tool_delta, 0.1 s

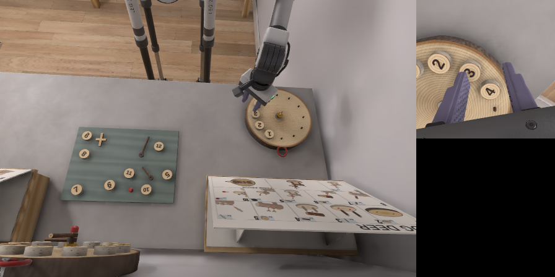R 183 679 418, -1 100 0, -70 -1 71, 41. Base. Camera 1558, 5 92 38, 100 -5 0

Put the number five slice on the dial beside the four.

R569506498500500503500 B500500500
